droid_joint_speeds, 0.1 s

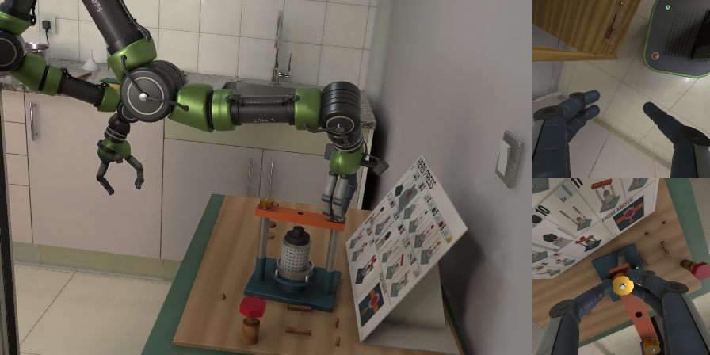R joints 24 25 73 37 -83 112, 624 -392 1033, 0 0 -100, -71 -70 1, 17, tips 0 -18 144, 12 15 145, -12 18 146. L joints 3 -29 100 0 -97 0, 232 228 843, 24 1 -97, -97 -5 -25, 59, tips 0 39 145, 12 -37 146, -12 -37 146. Torso joints 829. Base. Camera 156 -1387 1500, 28 89 -35, 96 -26 9

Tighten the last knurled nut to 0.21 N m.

[-0.08, -0.19, 0.28, -0.45, 0.56, 1.07, 0.98, 0.000, 0.000, 0.000, 0.000, 0.000, 0.000, 0.000, 0.000, 0.000, 0.00, 0.00, 0.00, 0.00, 0.00, 0.00, 0.53, 0.000, 0.000, 0.000, 0.000, 0.000, 0.000, 0.000, 0.000, 0.000, 0.000, 0.000, 0.000, 0.00]
